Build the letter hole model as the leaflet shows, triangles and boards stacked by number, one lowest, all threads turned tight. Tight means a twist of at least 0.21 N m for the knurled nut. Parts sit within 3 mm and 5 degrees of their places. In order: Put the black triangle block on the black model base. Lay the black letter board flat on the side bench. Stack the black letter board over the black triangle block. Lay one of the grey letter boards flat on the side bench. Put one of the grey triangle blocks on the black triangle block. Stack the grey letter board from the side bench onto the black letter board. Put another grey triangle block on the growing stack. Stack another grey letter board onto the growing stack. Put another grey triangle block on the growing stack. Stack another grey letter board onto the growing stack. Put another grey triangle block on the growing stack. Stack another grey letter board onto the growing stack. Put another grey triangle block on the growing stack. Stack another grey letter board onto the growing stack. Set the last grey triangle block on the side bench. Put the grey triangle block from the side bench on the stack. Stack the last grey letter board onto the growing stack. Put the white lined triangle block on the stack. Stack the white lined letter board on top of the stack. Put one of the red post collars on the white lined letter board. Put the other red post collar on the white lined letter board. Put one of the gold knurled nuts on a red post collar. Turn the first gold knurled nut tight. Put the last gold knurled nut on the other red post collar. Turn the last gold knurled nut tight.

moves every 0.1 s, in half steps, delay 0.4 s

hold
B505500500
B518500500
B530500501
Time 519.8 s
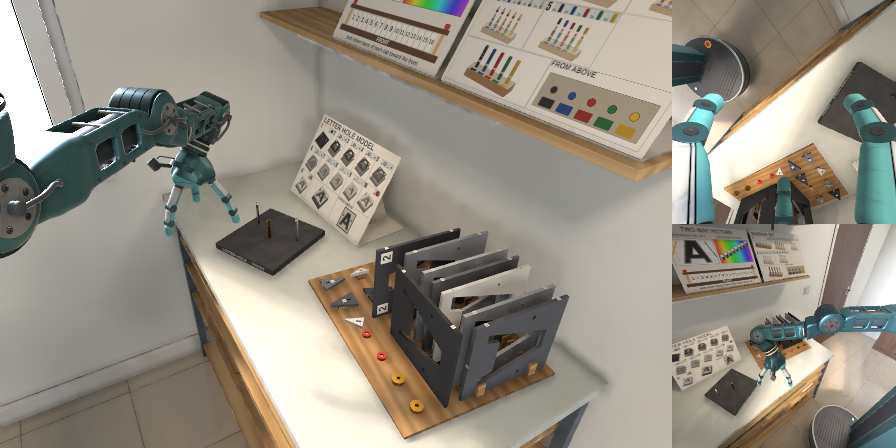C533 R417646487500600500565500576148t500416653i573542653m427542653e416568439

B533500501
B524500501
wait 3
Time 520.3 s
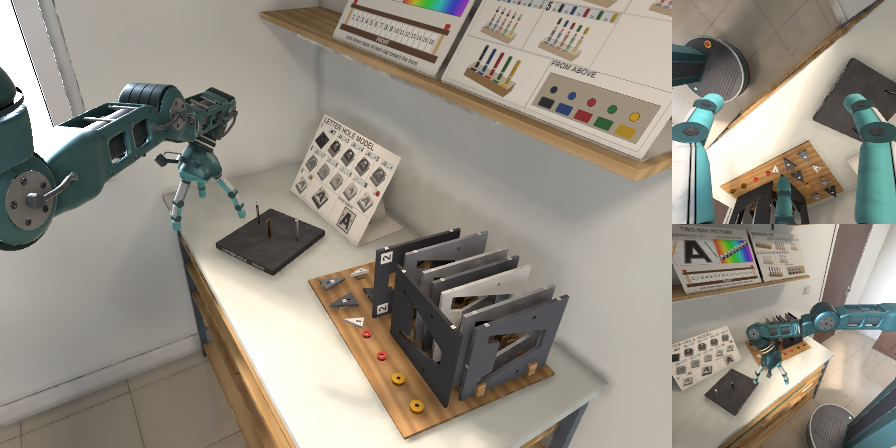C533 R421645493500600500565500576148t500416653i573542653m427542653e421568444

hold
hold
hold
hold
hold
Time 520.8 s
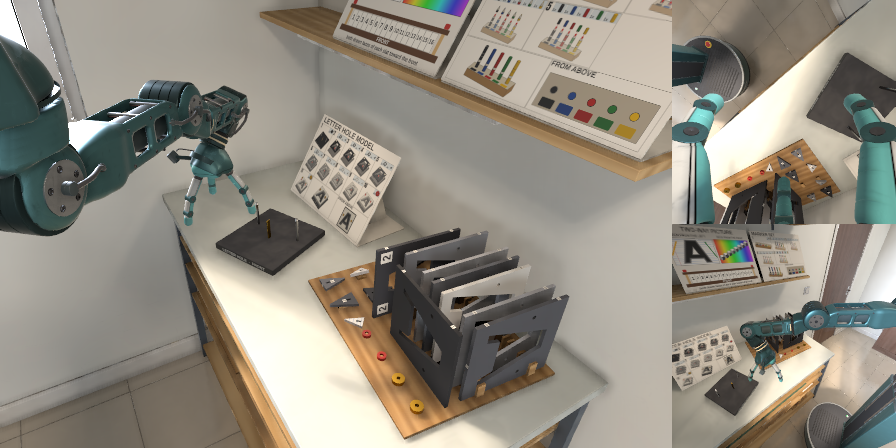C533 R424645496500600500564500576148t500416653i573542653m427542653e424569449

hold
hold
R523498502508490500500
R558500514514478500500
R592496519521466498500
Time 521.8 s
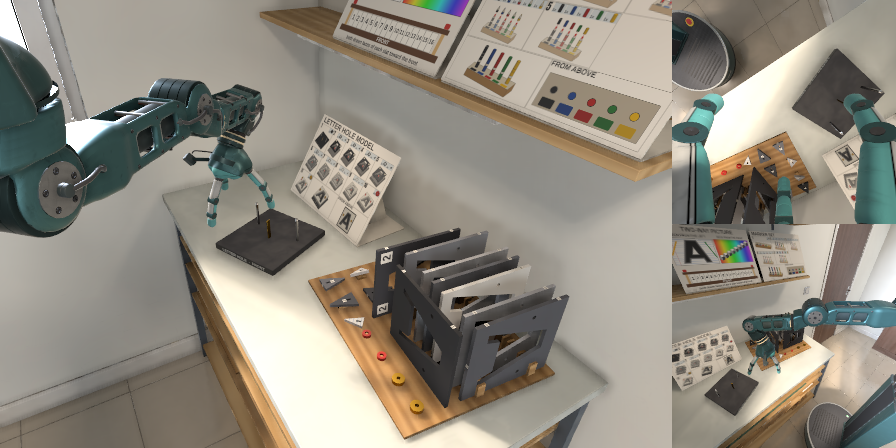C533 R442645501499599515545487588148t500416653i573542653m427542653e432566447

hold
hold
hold
hold
R503498497
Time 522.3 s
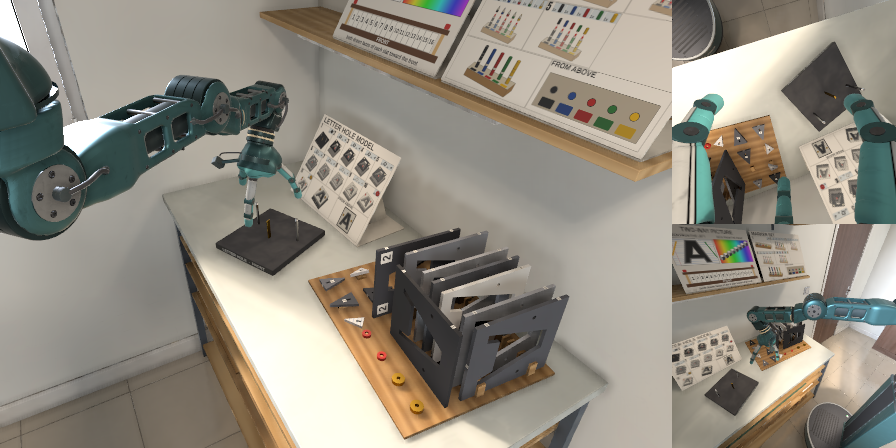C533 R452643501497598521530481593148t500416653i573542653m427542653e437566445

hold
hold
hold
R501500501
R506500503501496499500
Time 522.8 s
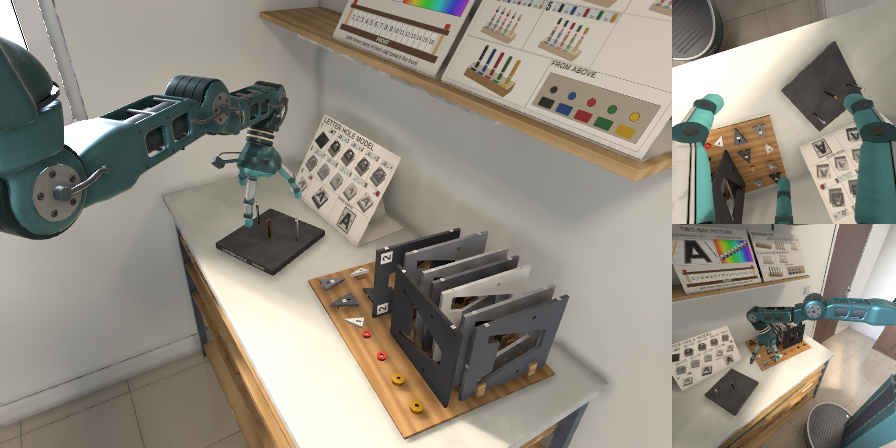C533 R452643500498598520530481593148t500416653i573542653m427542653e437566445

R513498504506492497500
R521496509508488497500
R530494515511482497500
R540494516514476497500
R550490517517470494500
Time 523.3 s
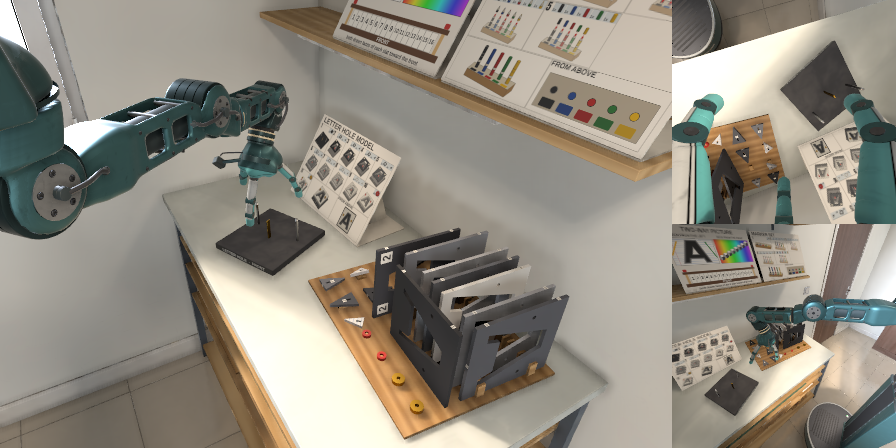C533 R453643501498598522527479594148t500416653i573542653m427542653e437566445

R557486516517466491500
R563484513517460488500e522518488
R571482507515456484500e524526487
R576480498512454481500e527528484
R583476491508450477500e527524484
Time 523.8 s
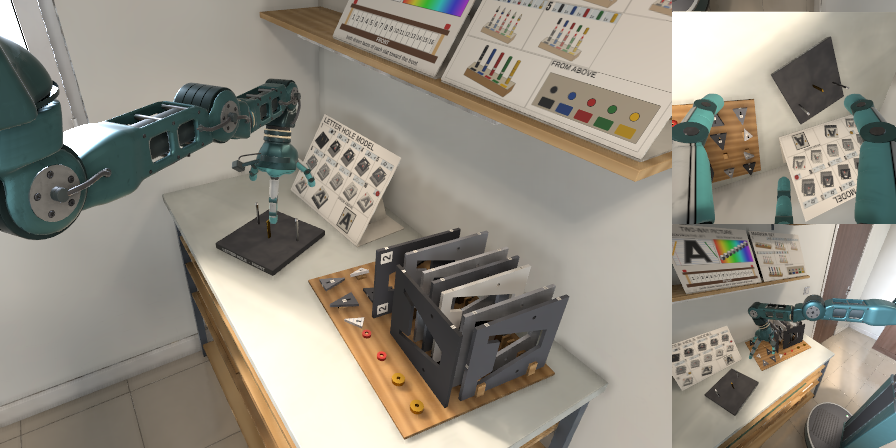C533 R465640506495594534503466594148t500416653i573542653m427542653e442569443

R586478480504448476500
R588474468497448475500
R591474454491448472500
R594470443485448469500
R593472432480452469500
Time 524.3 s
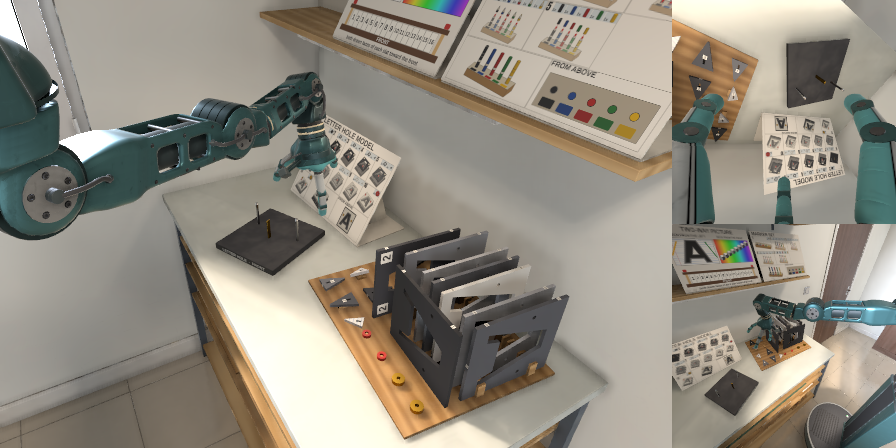C533 R483635506494591540461461583148t500416653i573542653m427542653e448574440

R593466423474456469500
R589466413468460470500
R584462409464466471500
R579460404461470474500
R571456402460474475500
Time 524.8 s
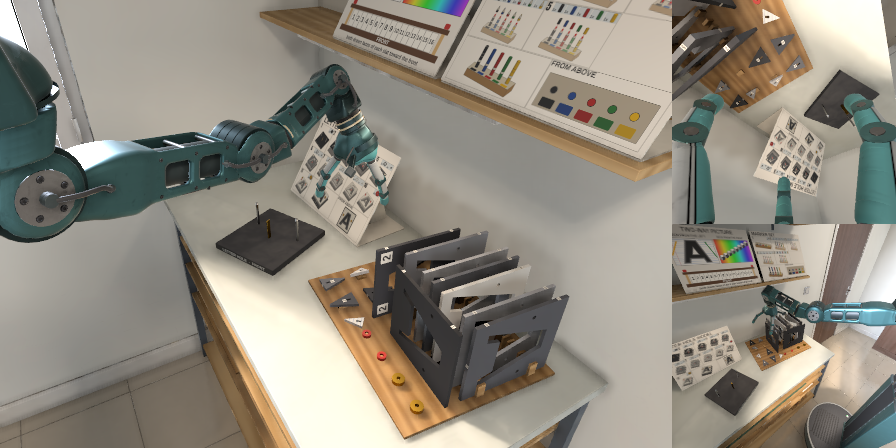C533 R509627491502596527420485558148t500416653i573542653m427542653e455581433

R560458405461480480500
R550458413463486481500
R542460418464488485500
R532462429470490488500
R526468439473494491500
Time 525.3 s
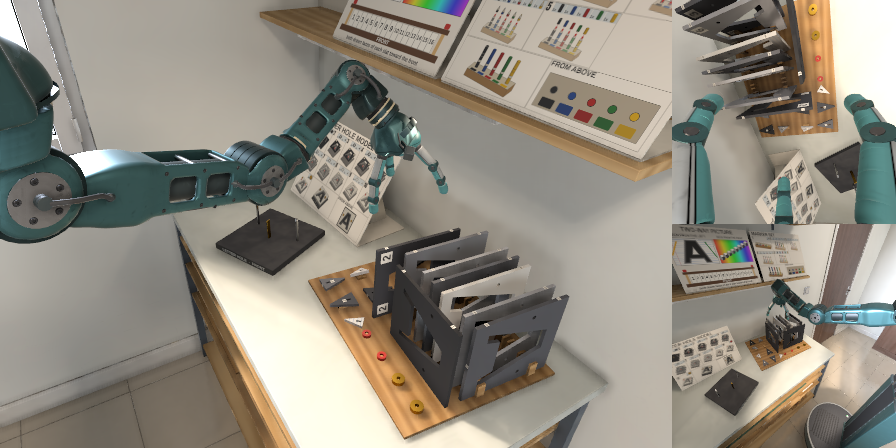C533 R533615463524597495407525528148t500416653i573542653m427542653e462589425

R519476454479498493500
R511482469486498495500
R505490483
R503496494496500499500
hold
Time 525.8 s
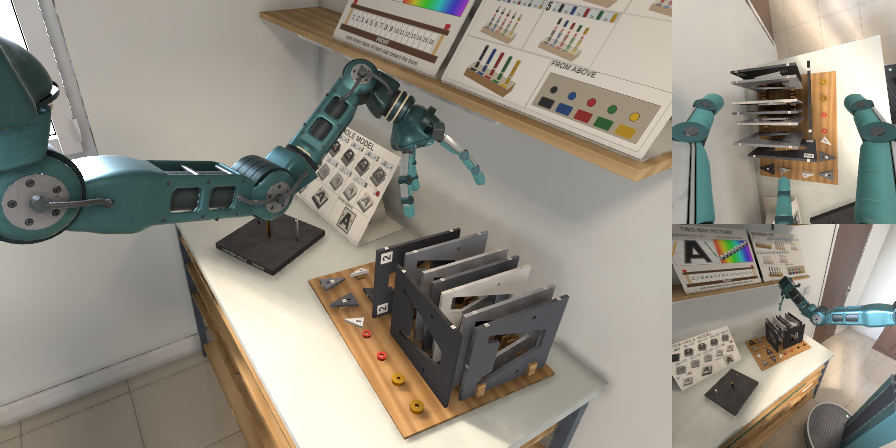C533 R541606445535590473409539513148t500416653i573542653m427542653e464592422

hold
hold
hold
hold
R499502501
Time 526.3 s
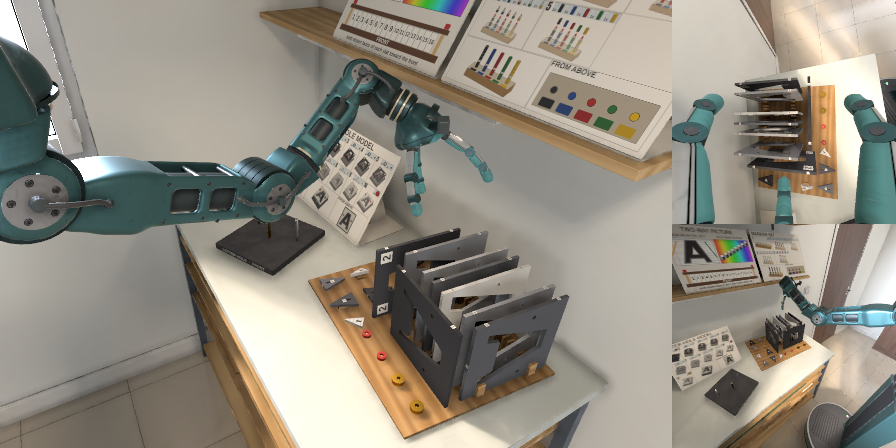C533 R543604442537588469410542511148t500416653i573542653m427542653e464592421

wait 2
R497498500
R489484503504500498500t500506500i495497500m505497500
R477464506510500498500t500512500i490494500m510494500
R463442509515498495500t500511500i490494500m510494500
R451428511520496494500t500509500i491495500m509495500
R444424510521494495500t500506500i491495500m509495500
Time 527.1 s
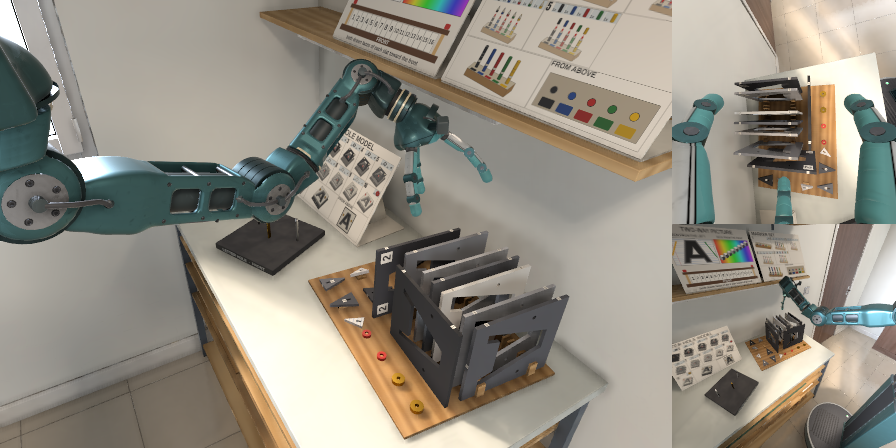C533 R542604442537588469410542511148t500416653i573542653m427542653e464593421

R442424508521494495500t500505500i491495500m509495500
R441426507523492494500t500505500i491495500m509495500
R439428506524488492500t500507500i497498500m503498500
R438428504525486491500t500508500i497498500m503498500
R436428503524484490500t500505500i500500499m500500499
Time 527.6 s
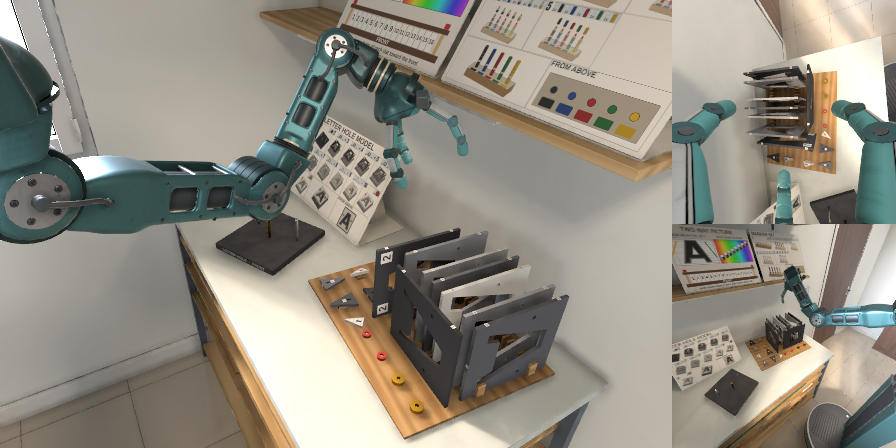C533 R532589445541590484411543515120t500431653i559534653m441534653e462593423

R434430500524482487500t500505500i487493499m513493499
R433434497524482487500t500498500i499499500m501499500
R442442497522482488500t500502499i500500501m500500501
R452452495518484490500i504502500m496502500
R463466495514488491500
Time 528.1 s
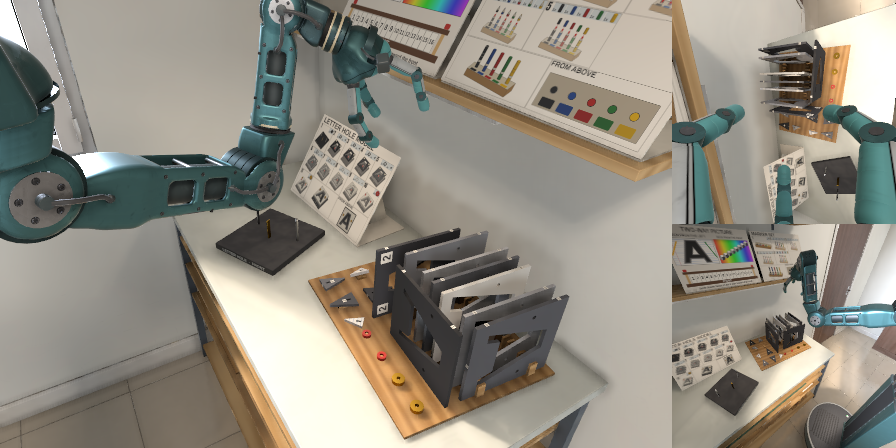C533 R516569447549587509413547515102t500441653i551529653m449529653e459590427

R473478496510492493500t500501500
R484488499504494496500
hold
hold
hold
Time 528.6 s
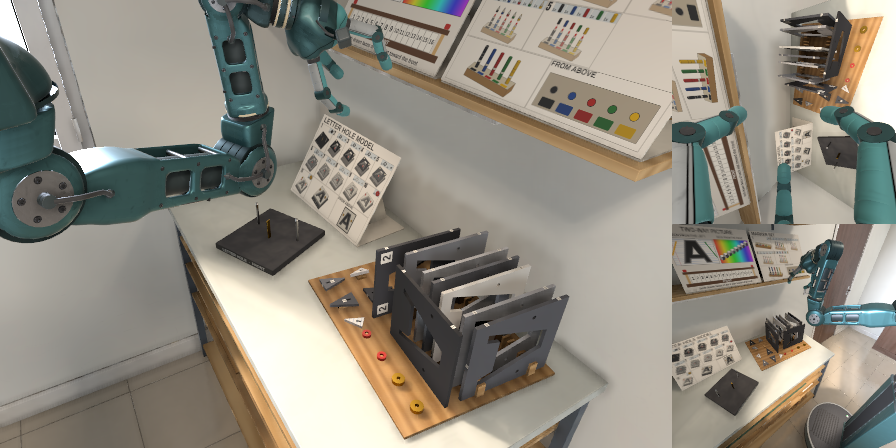C533 R501555446555577533417554511096t500443652i549528653m451528653e456586431

hold
hold
B500500502
B500500508
B500500517
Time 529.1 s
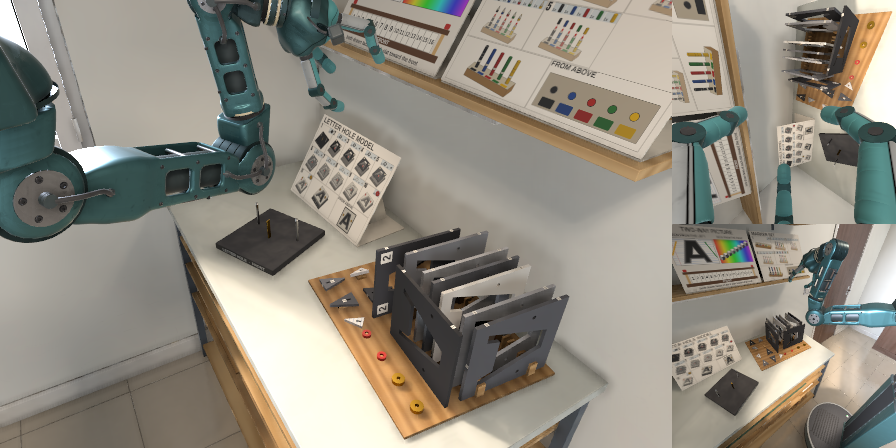C533 R499553446555575536418556510096t500444652i549528652m451528652e456586431

R500500500 B500500526
R499500501 B500500535
R497500503 B500500543
B500500550
B500500556
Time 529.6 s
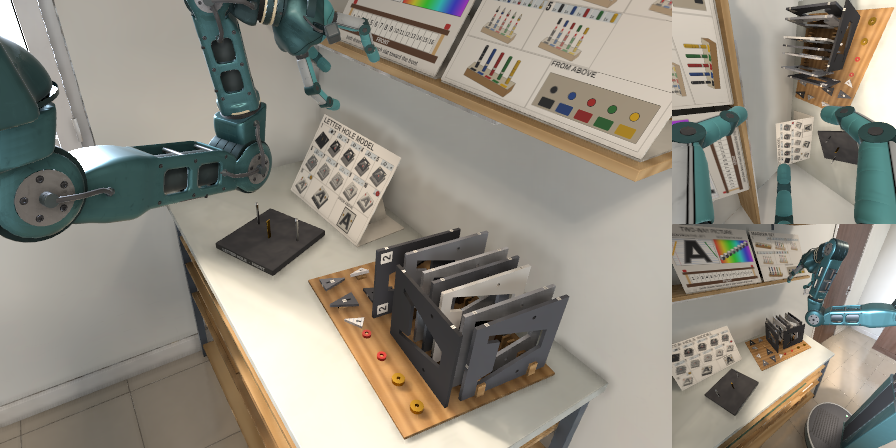C533 R496553449554575538417556508096t500444652i549528652m451528652e454586433

B500500563
B500500569
R498500501 B500500573
B500500576
B500500580
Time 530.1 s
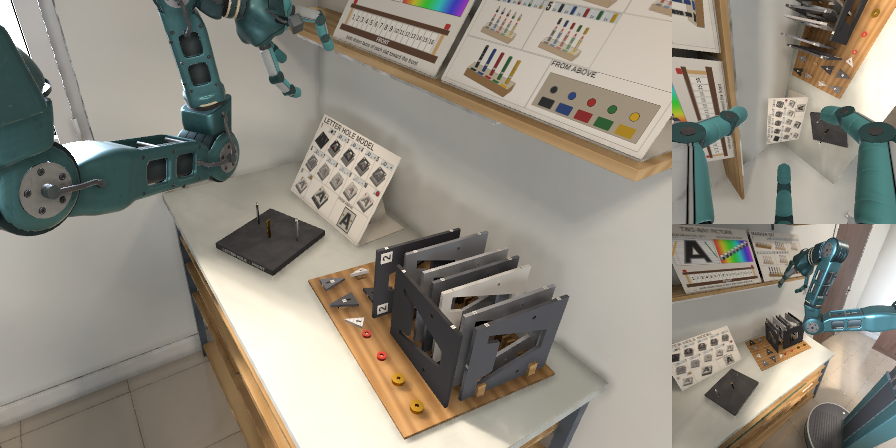C533 R476553466547575547417556493096t500444652i549528652m451528652e439586441

B500500582
B500500583
B500500583
B500500582
B500500580
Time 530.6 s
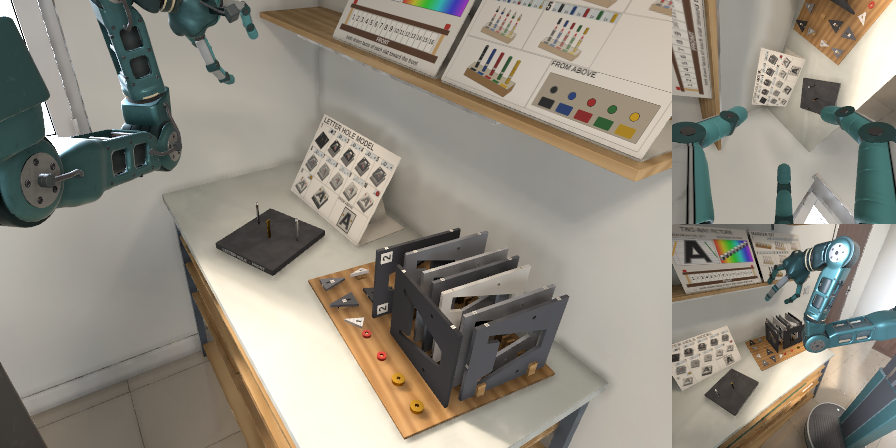C533 R440553485532575558423556470096t500444652i549528652m451528652e412586450

B500500577
B500500573
B500500568
B500500563
B500500556
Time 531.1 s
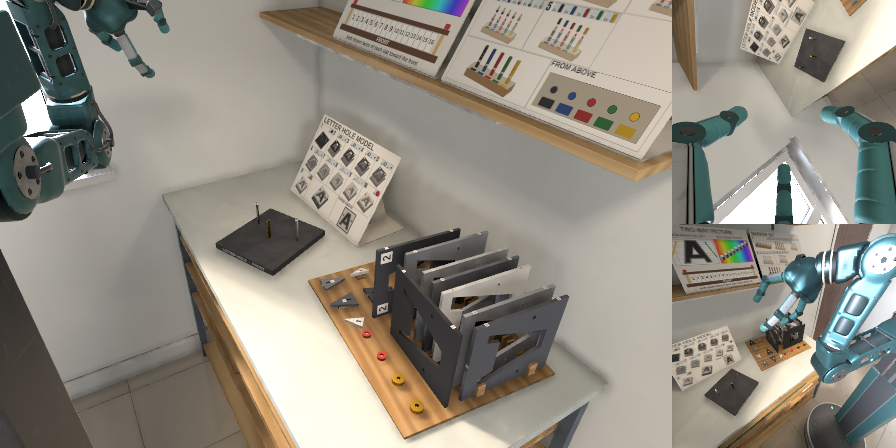C533 R397553492513575565436556448096t500444652i549528652m451528652e381586450

B500500549
B500500541
R502500499 B500500533
B500500525
R504500501 B500500516
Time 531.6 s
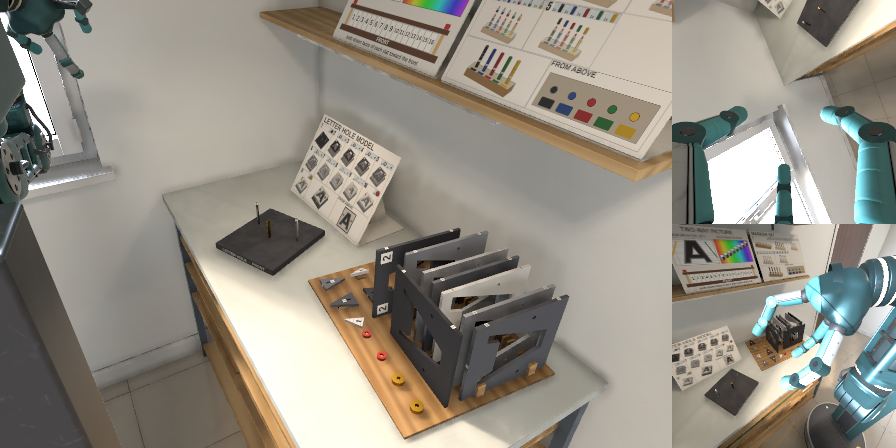C533 R364553488497575566450556434096t500444652i549528652m451528652e356586444

B501500508
B505500502
B514500499
B526500499
B537500500
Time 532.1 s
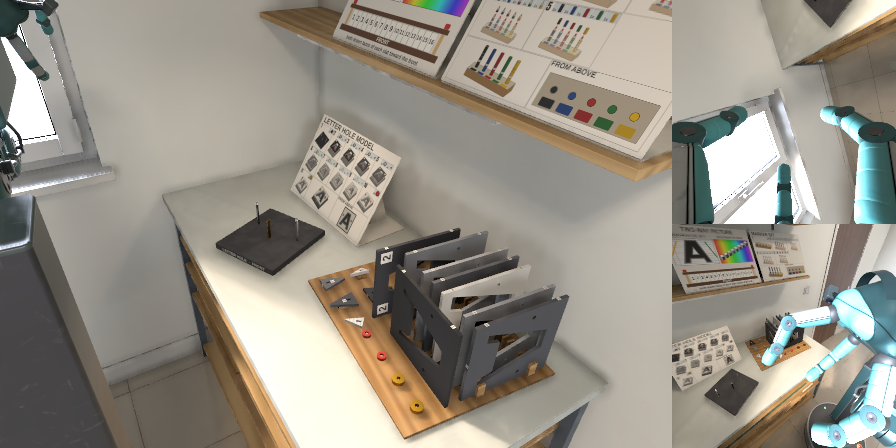C533 R350553484491575565457556429096t500444652i549528652m451528652e346586439

B547500500
B555500500
R497502508 B561500500
B565500501
B566500501
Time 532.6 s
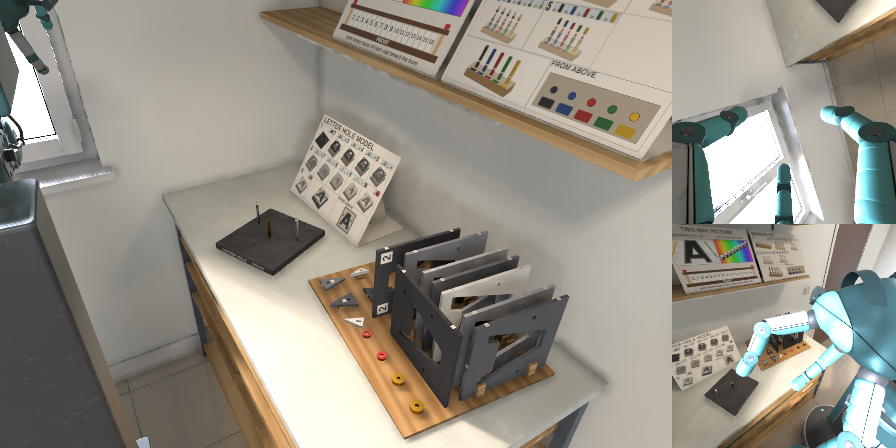C533 R344553498490575565457556429096t500444652i549528652m451528652e339586452

B565500500
B562500500
B557500500
B550500500
B541500500
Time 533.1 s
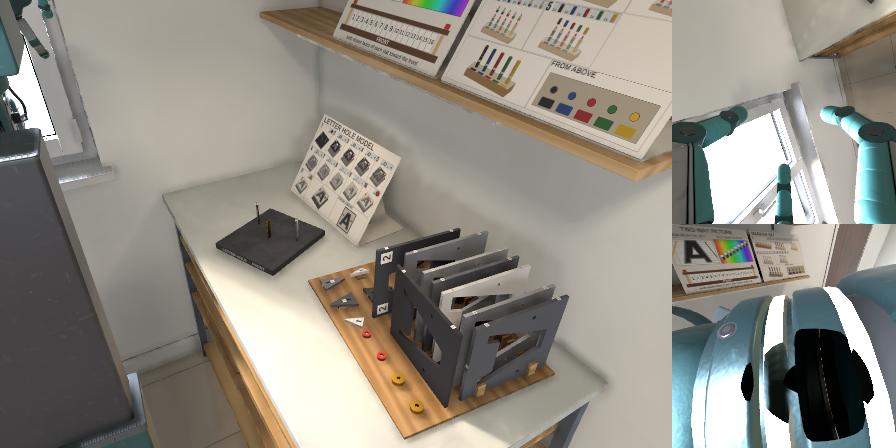C533 R331553526490575565457556429096t500444652i549528652m451528652e327586477

B531500500
B519500500
B508500500
B501500497
B499500490
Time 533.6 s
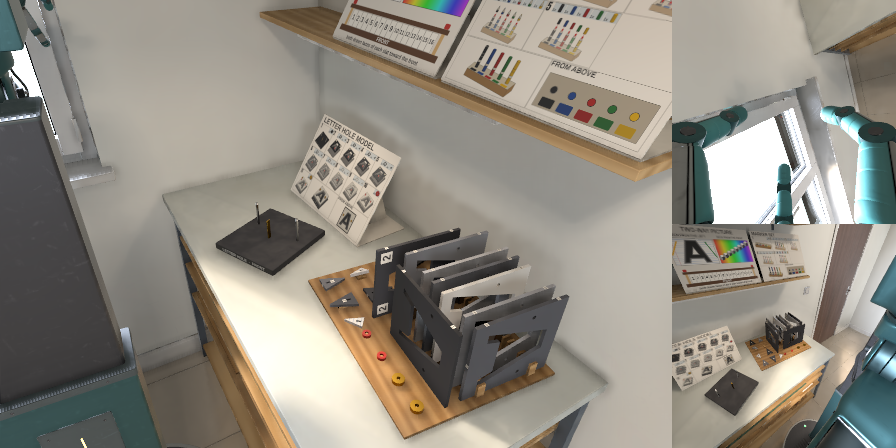C533 R318554553491576565457556429096t500444652i549528652m451528652e314585506

B500500482
B500500475
B500500468
R502502507 B500500461
R504500499 B500500455
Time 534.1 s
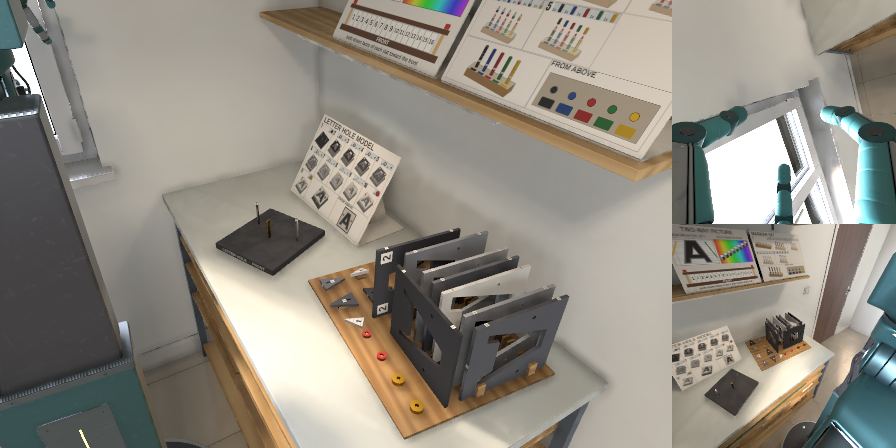C533 R320553554492575565455556430096t500444652i549528652m451528652e314585508

B500500450
B500500444
R502500500500502500500 B500500438
B500500434
B500500429
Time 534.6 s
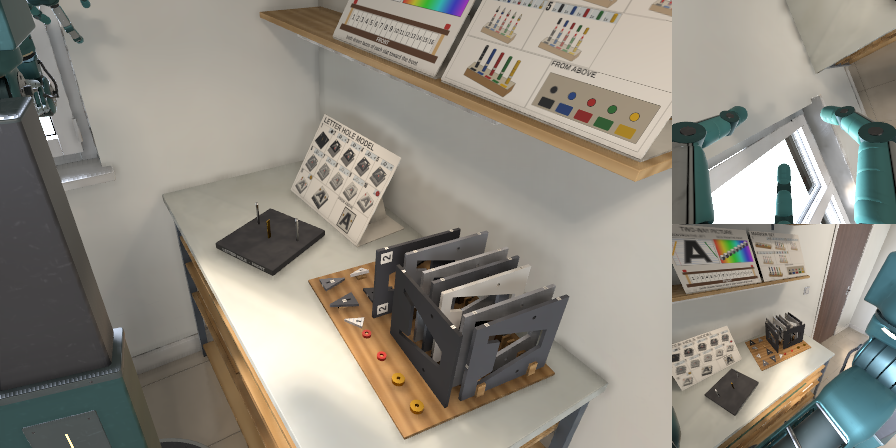C533 R339553559501575566446556437096t500444652i549528652m451528652e326586514

B500500425
B500500423
B500500420
B500500418
B500500415
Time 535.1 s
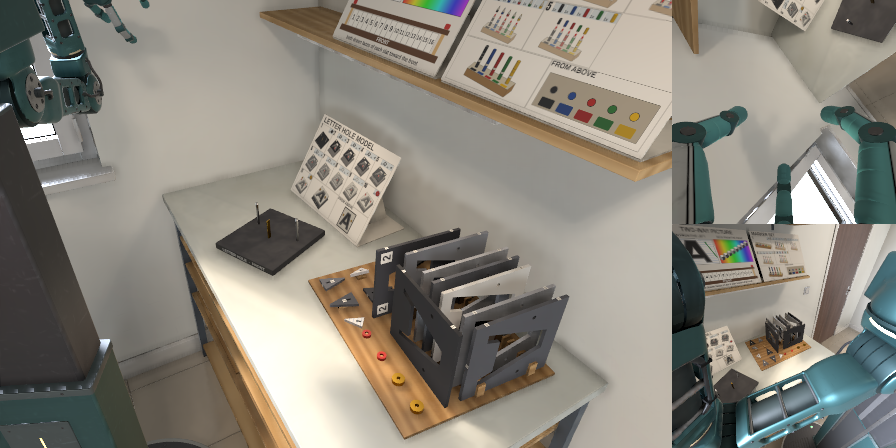C533 R374554561517575563432556452096t500444652i549528652m451528652e349586520

B500500414
B500500414
B500500415
B500500416
B500500418
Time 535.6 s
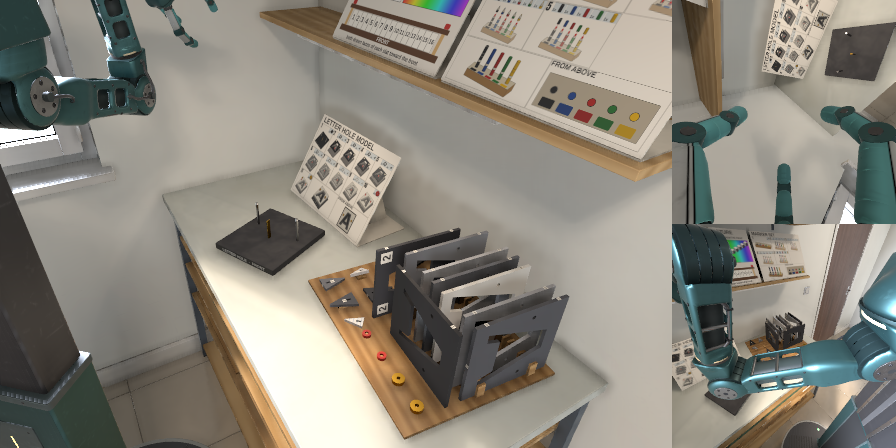C533 R416553550536575555421556475096t500444652i549528652m451528652e380586519

B500500421
B500500423
B500500426
B500500430
B500500435
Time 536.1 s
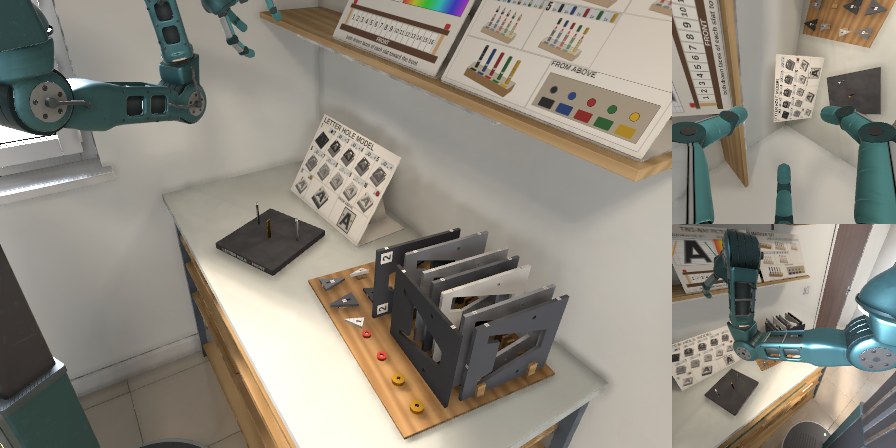C533 R454553527551575542417556501096t500444652i549528652m451528652e410586509

B500500440
B500500446
B500500452
B500500457
R499500502 B500500463
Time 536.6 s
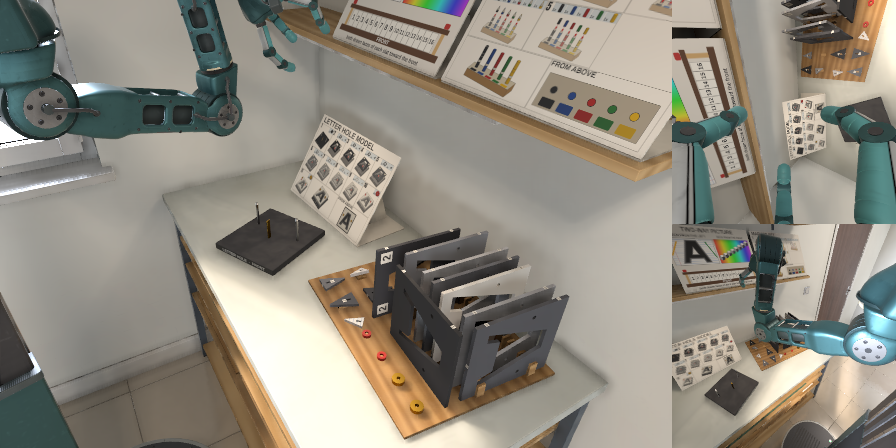C533 R481553497561575526421556524096t500444652i549528652m451528652e435586490

B500500470
R499500502 B500500478
B500500485
R498500504 B500500492
B505500498
